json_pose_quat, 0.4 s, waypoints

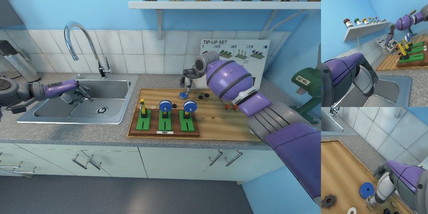R 691 -120 65, 0 1 -100, 97 25 0, 63, tips 15 7 124, 24 86 126, 6 86 125, -10 40 66. L 520 334 114, 28 -41 -87, -62 61 -49, 0, tips 21 -44 80, 17 -48 125, 6 -43 74, -10 -40 66. Base. Head 2 44. Camera 162 3 423, 72 3 -69, 4 -100 0
{"right": {"position": [0.691, -0.120, 0.065], "rotation": [0.001, -0.611, -0.791, -0.003], "gripper": 0.063, "thumb": [0.015, 0.007, 0.124], "index": [0.024, 0.086, 0.126], "middle": [0.006, 0.086, 0.125], "ring": [-0.010, 0.040, 0.066]}, "left": {"position": [0.520, 0.334, 0.114], "rotation": [0.057, -0.360, 0.896, -0.252], "gripper": 0.000, "thumb": [0.021, -0.044, 0.080], "index": [0.017, -0.048, 0.125], "middle": [0.006, -0.043, 0.074], "ring": [-0.010, -0.040, 0.066]}, "base": [0.000, 0.000, 0.000], "head": [0.036, 0.766]}

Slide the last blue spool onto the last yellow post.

{"right": {"position": [0.691, -0.120, 0.025], "rotation": [-0.002, -0.611, -0.791, 0.000], "gripper": 0.053, "thumb": [0.015, 0.014, 0.124], "index": [0.024, 0.080, 0.126], "middle": [0.006, 0.079, 0.125], "ring": [-0.010, 0.041, 0.066]}, "left": {"thumb": [0.022, -0.044, 0.080], "middle": [0.006, -0.043, 0.075]}}
